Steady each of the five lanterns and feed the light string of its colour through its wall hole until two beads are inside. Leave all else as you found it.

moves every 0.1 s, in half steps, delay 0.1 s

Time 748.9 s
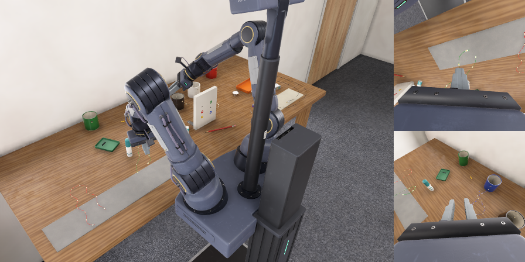C537 R464696580427568496495500600023e556607541 L452712492503598521405509469000e469602425

R413512476500486503500 L501468510518568516500
R415512478501486504500 L501468510517566519500
R413512476501488504500 L502466509519566524500
R415512478500488503500 L504466507517564525500
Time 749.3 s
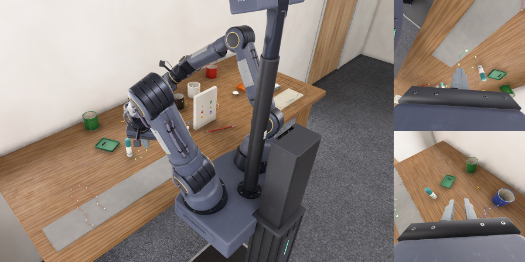C537 R446699575426567489485500599023e542613544 L452705494503595532402498517000e473602418

R416512476500488503500 L504466504517564528500
R413512476500486503500 L503466506516564529500
R415512478500488503500 L503466503515564532500
R415512478500488503500 L503466503515564532500
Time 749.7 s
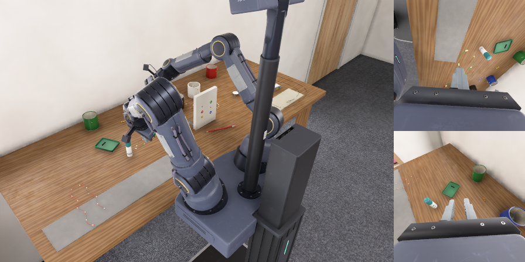C537 R427702570427566482476500597023e529622545 L452698495502591542422475557000e478602412

R418512478500488503500 L504466502515562535500
R422510479500488503500 L504466502514560536500
R436510483500490503500 L506470500513554535500
R450506486500492503500 L506474500510546529500
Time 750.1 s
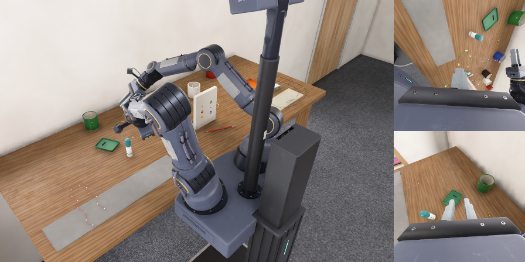C537 R412705566428565476468501595023e515633544 L452692496500587550456455578000e484602406

R464504490 L506478500507536523500
R478502493501498501500 L503486500505522517500
R490500498501498501500 L503492500502512509500
hold
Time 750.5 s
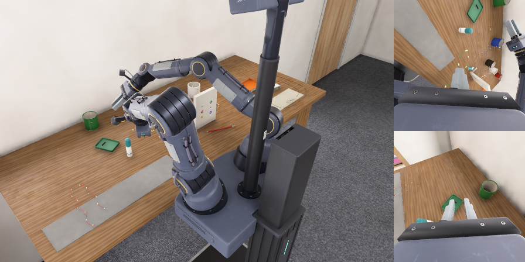C537 R403706564429565473464500593023e509641543 L453688496499584555488445583000e487603403

hold
hold
hold
hold
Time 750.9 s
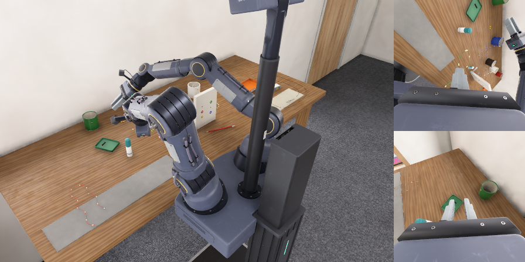C537 R403706564429564472464500593023e509642543 L453688496500583555488445583000e487603402

hold
R504496502 L506500500
hold
hold
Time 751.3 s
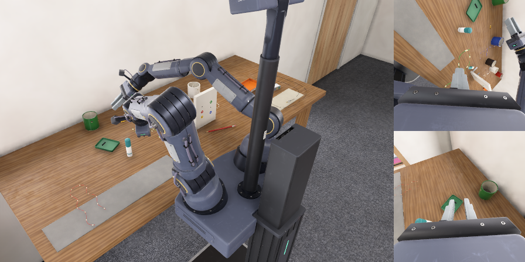C537 R403706565429564473464500593023e509642544 L453688496500584555488445583000e487603402

hold
hold
hold
hold
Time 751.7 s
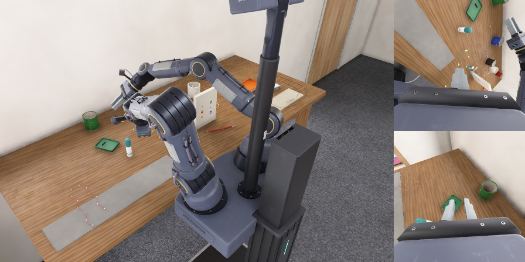C537 R403706565429564473464500593023e509642544 L453688496500584555488445583000e487603402

hold
hold
B503502498
B512507494
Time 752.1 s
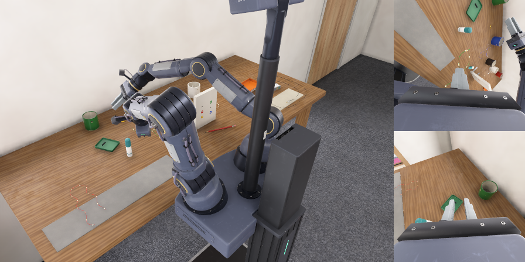C537 R403706565429564473464500593023e509642544 L453688496500584555488445583000e487603402

B525514487
B538521480
B547526476
B553529473
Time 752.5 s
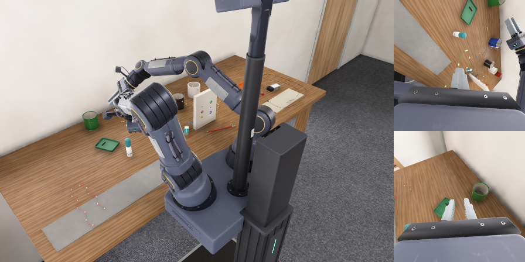C537 R395706574427564476468500595023e502642548 L442688504502583555492445583000e475603408

B553529472
B550527473
B543523477
B532518483
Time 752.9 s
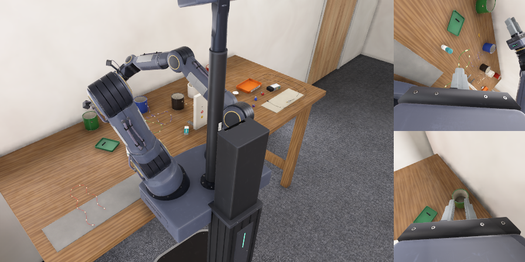C537 R381706594426565481475500597023e486642559 L422688519507584555498445584000e448603421

B520512489
hold
L507496496
hold
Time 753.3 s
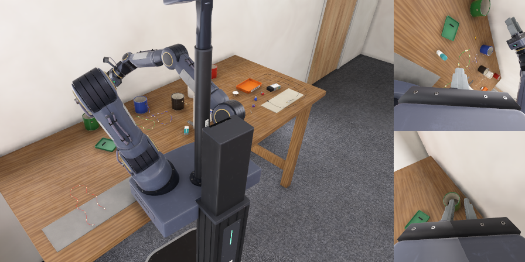C537 R377706600425564483478500598023e479641563 L417688524508583554501445584000e437603426

hold
hold
hold
hold
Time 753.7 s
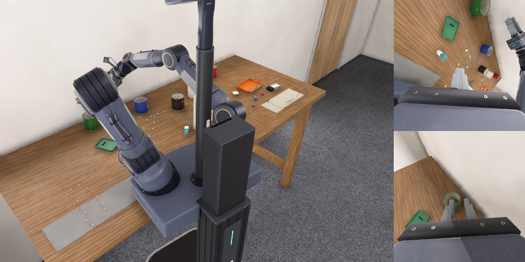C537 R377706600425564483478500598023e479642563 L417688524508584554500445584000e437603427

hold
hold
hold
hold
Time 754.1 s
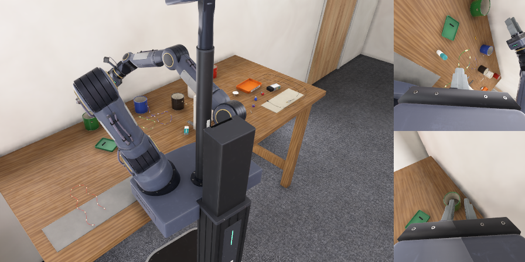C537 R377706600425564483478500598023e479642563 L417688524508584554500445584000e437603427

hold
hold
hold
hold
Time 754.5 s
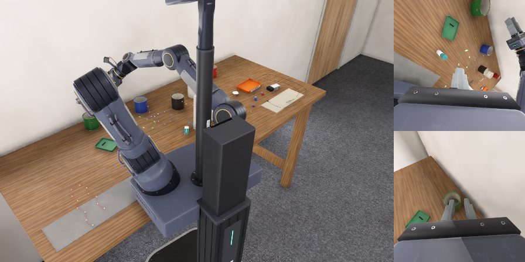C537 R377706600425564483478500598023e479642563 L417688524508584554500445584000e437603427

hold
hold
hold
hold
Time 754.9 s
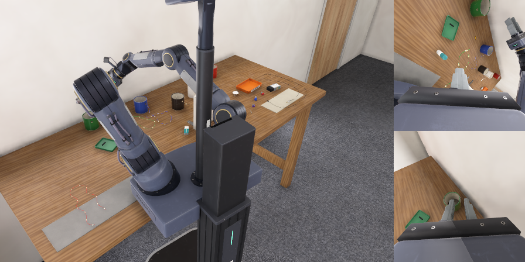C537 R377706600425564483478500598023e479642563 L417688524508584554500445584000e437603427

hold
hold
hold
hold
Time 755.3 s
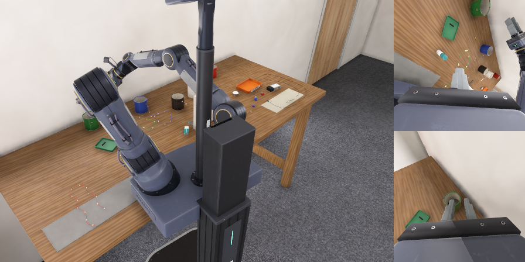C537 R377706600425564483478500598023e479642563 L417688524508584554500445584000e437603427

hold
hold
hold
hold
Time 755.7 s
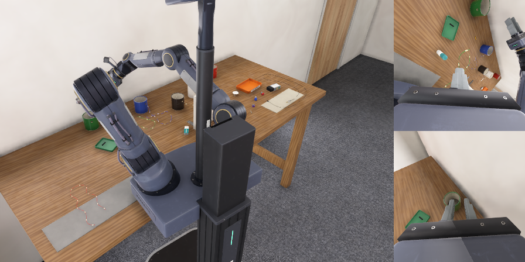C537 R377706600425564483478500598023e479642563 L417688524508584554500445584000e437603427

R501502499 L494508511
R499508499 L483520523
R494512497 L468538542
R493516495 L458550555
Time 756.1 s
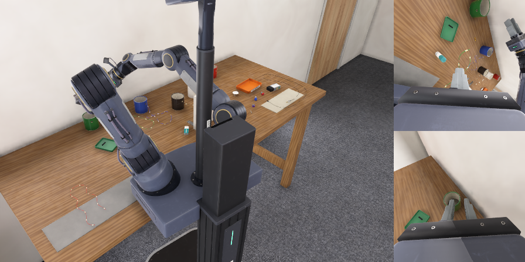C537 R377707599425564483478500598023e479642563 L415690527508583554501445584000e434602431

R493520495 L449560568
R490524495 L443568577
R487526495 L440570579
R485530492 L440572579500498503500
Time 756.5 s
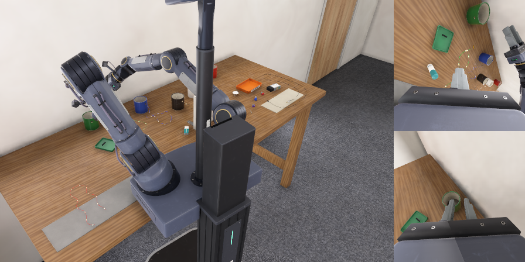C537 R374712599425564483478500598023e477645564 L403704542508584554500446584000e421603451

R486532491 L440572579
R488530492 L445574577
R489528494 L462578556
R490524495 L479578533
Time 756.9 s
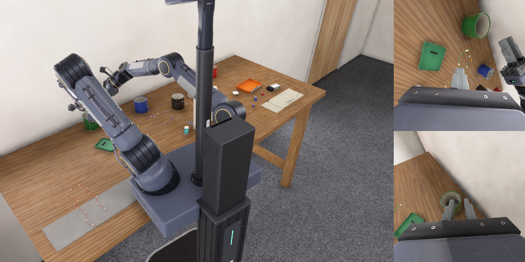C537 R371719597425564483478500598023e474651564 L390720559507584554500446584000e406614472

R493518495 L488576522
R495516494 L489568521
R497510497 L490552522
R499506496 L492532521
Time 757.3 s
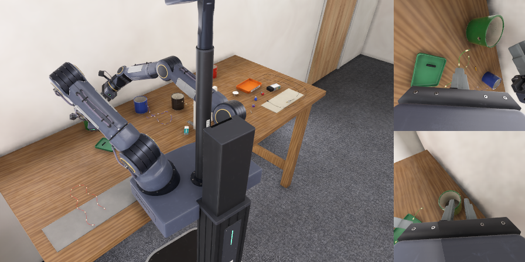C537 R369723597425564483478500598023e472655564 L387736564507584554500446584000e396625481

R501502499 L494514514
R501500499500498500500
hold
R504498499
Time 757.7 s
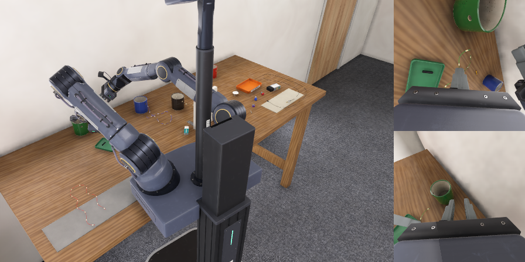C537 R368724597426564483477500597023e472656564 L386739566507584554500446584000e393630485

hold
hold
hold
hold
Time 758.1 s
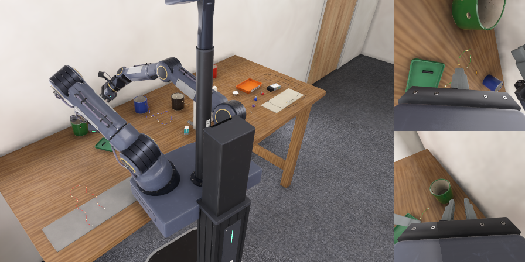C537 R369724597426564483477500597023e472656564 L386739566507584554500446584000e393630485

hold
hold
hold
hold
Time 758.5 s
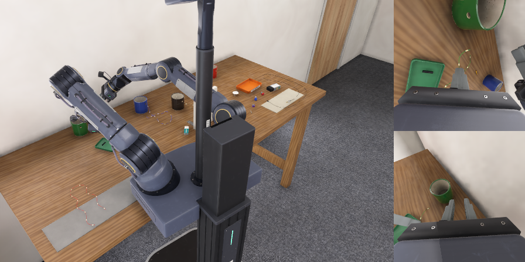C537 R369724597426564483477500597023e472656564 L386739566507584554500446584000e393629485

B500502500
B499512500
B497527500
B495538500
B495538500
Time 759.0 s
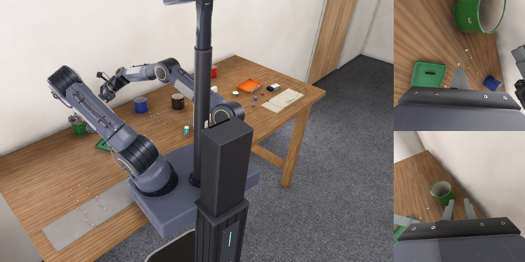C537 R366724594425564482477500597023e468656561 L383739563507584554500446584000e390629481

B496527500
hold
hold
hold
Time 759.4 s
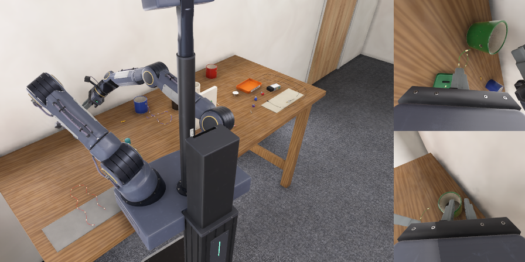C537 R356724584426565483477500597023e460656553 L373739554507584554500445584000e381629473

hold
hold
hold
hold
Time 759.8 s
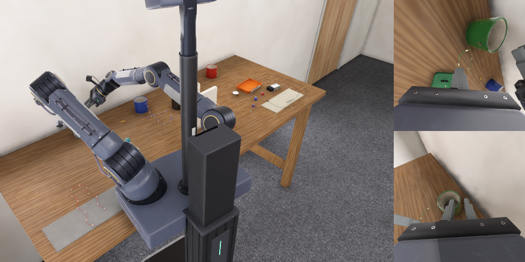C537 R357724585426564483477500597023e460656553 L374739555507584554500446584000e382629473

hold
hold
hold
hold
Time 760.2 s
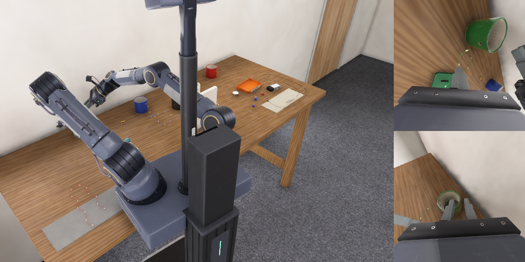C537 R357724585426564483477500597023e460656553 L374739555507584554500446584000e382629473

hold
hold
hold
hold
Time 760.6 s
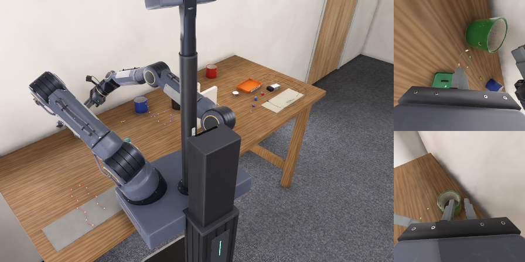C537 R357724585426564483477500597023e460656553 L374739555507584554500446584000e382629473

hold
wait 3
R489508494 L500498506
R475518490 L496498514
R468532489500498500500 L496498520
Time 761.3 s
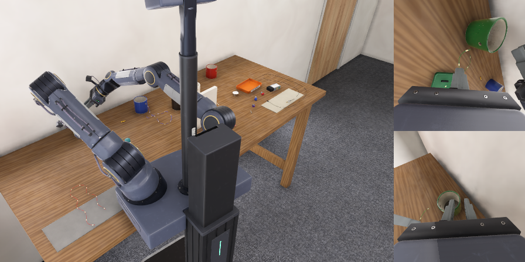C537 R356724585425564483477500597023e459658553 L374739555507584554500446584000e382630474

R471534492 L496498522500498500500
R483534494 L496498520
R493528495 L496498517
R499516499
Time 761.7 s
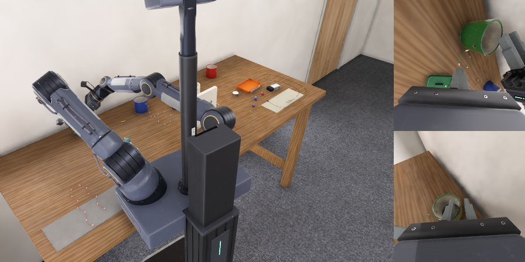C537 R350731583426565482476500597023e455670551 L373739560507584554499446584000e382631477

R501504499
hold
R503498497499500501483
hold
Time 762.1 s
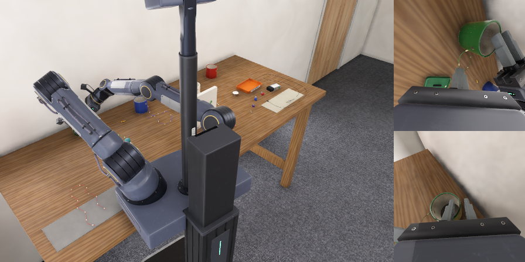C537 R349734583426565482476500597023e455672551 L372739561507584554499446584000e383631478

R504498499
hold
hold
hold
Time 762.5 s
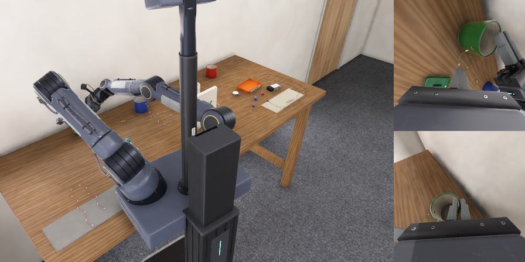C537 R349734583425564482476500597006e455673551 L372739561507584554499446584000e383631478

hold
R504498499500500500497
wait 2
R504498499500500500505
L503498500
L503498503
L503498506
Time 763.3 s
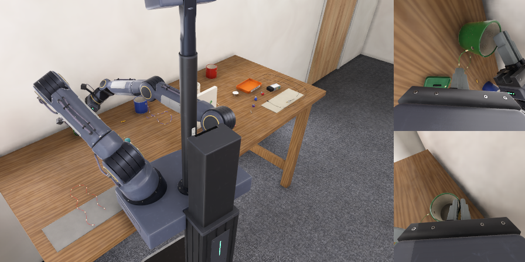C537 R349734583426564482476500597006e455673551 L372739561506584554499446584000e383631478

L501498507
L498496507
L495496510
L495496513
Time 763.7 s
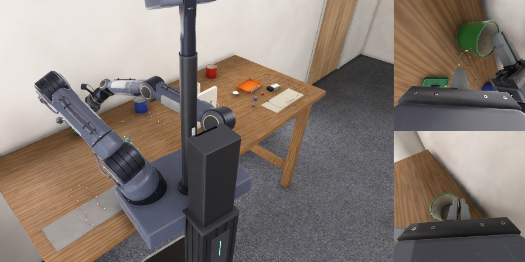C537 R349734583426564482476500597006e455673551 L372739562507584554499446584000e383632479

L497496511500504500500
L497496506500510500500
L494496500500518500500
L493496498500526500500
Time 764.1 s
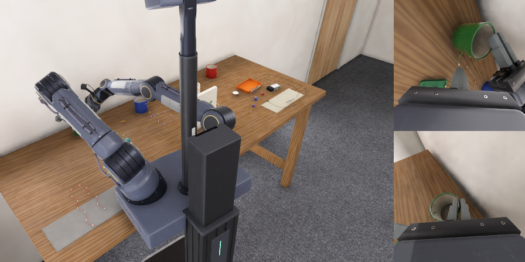C537 R349734583426564482476500597006e455673551 L370738565509584554503446584000e382633480

L493496498500528500500
L494496500501528501500e474528489
L497496500500520500500
L499496499500514500500e483520494
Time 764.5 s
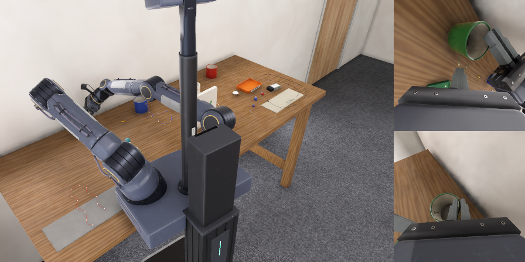C537 R349734583426564482476500597006e455673551 L368738564519584551520446581000e378637477

hold
hold
L503498500
hold
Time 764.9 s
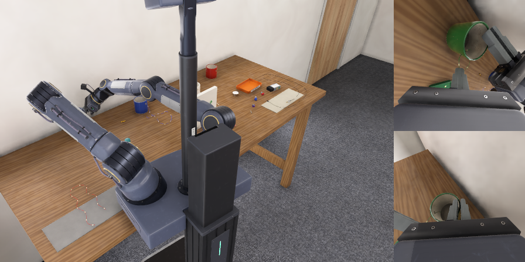C537 R349734583426564482476500597006e455673551 L368738564522584550523446581000e376639476

hold
hold
hold
hold
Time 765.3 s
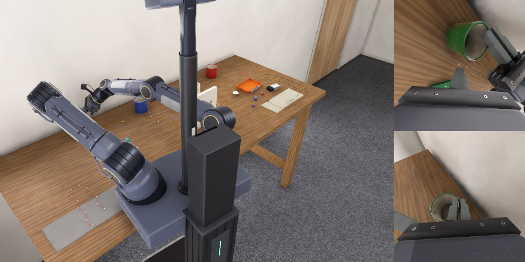C537 R349734583426564482476500597006e455673551 L368738564522584550523446581000e376640476

hold
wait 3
L500498500500506500500
L497498500500514500500e486522496
L493498498500524500500
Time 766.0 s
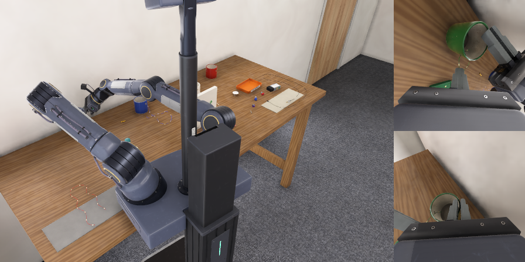C537 R349734583426564482476500597006e455673551 L368737564522584550524446580000e375640476

L490498498500530500500e472546493
L489498499501534501500e472550496
L486498499503536506500e475552499
L487498501505536509500e479550500
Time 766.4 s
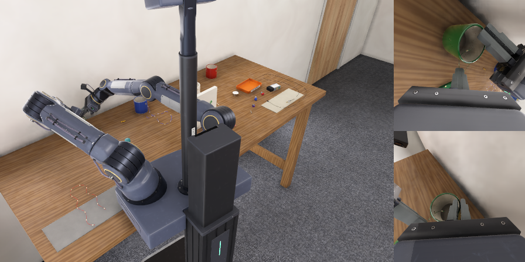C537 R349734583426564482476500597006e455673551 L365737564533584544543445572000e370648475

L489502502508534509500e479552495
L489502502511532512500e474560483
L490502504513524515500e469570472
L490500504514514512500e476556471
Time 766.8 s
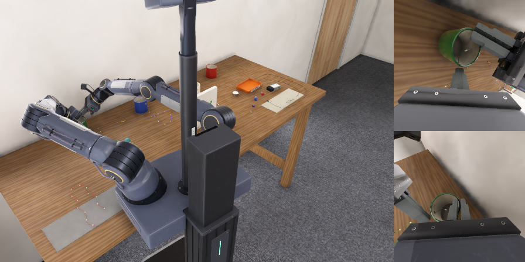C537 R349734583426564482476500597006e455673551 L362738565536584541563446556000e366658473

L493498504511506509526e487532482
hold
L503500500503502503500
L501500499501500501500
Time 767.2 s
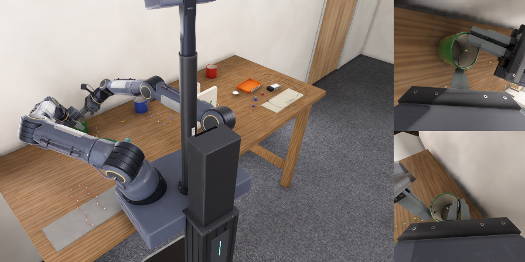C537 R349734583426564482476500597006e455673551 L360738566534583544568446549000e362665468

hold
hold
L506498497
L516502482
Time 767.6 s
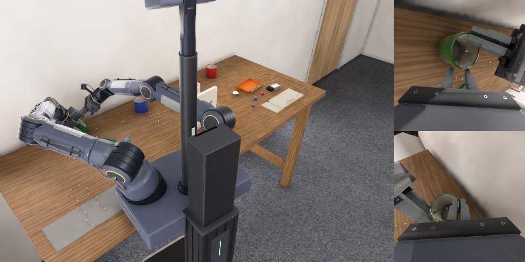C537 R349734583426564482476500597006e455673551 L360738565533583545568446549026e362665467

L526506469e491500473
L520504474
hold
hold
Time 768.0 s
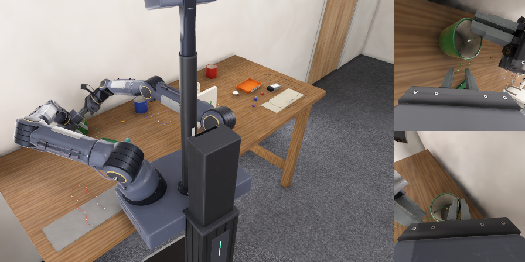C537 R349734583426564482476500597006e455673551 L364739561533583545568446549026e361665463

hold
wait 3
L503506503
L504514504500500500474
L504512504
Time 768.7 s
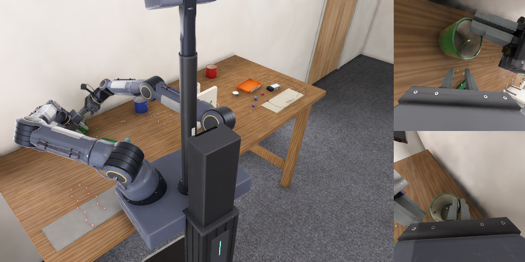C537 R349734583426564482476500597006e455673551 L364740561533583545568446549026e361665463

hold
hold
hold
hold
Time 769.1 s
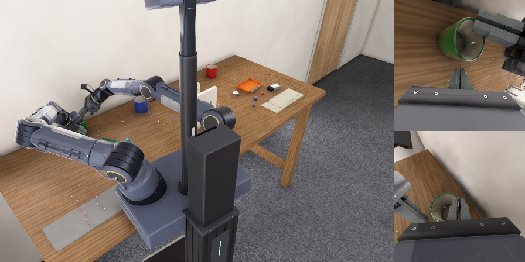C537 R349734583426564482476500597006e455673551 L364742562534583545568446549000e361666464

L501496499
L500488500
L500478503500502500500
L501476504
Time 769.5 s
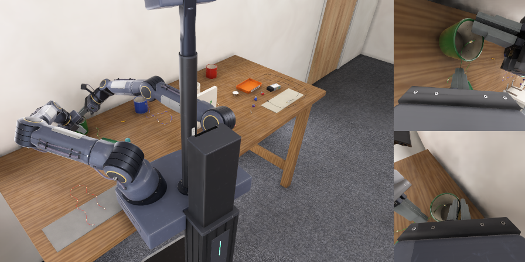C537 R349734583426564482476500597006e455673551 L363740562534583545568446549000e361666463

L498480504500504500500
L497488506500504500500
L495498507500504500500
L497506508500506500500e498532513
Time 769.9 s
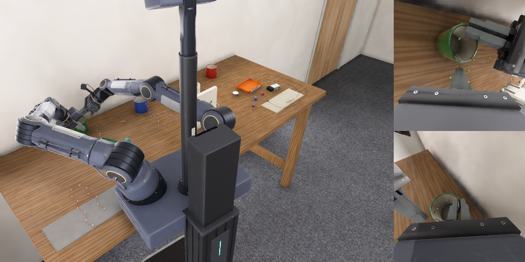C537 R349734583426564482476500597006e455673551 L363737563535583544569446547000e361665465

L495510507e495544510
L497508503e497530506
Le498516504
hold
